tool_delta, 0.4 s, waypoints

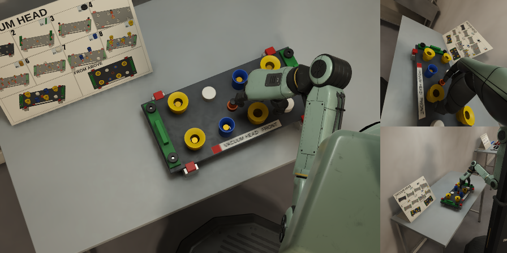R 183 1271 496, 0 100 0, -97 0 24, 48, tips 19 10 149, 19 101 150, 8 52 85, -13 50 75. Base. Camera 2245, 1 94 33, 100 -1 0

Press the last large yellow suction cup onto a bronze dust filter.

R519524416500501500502t500499500i500502500m499500504r500499504 B500500500
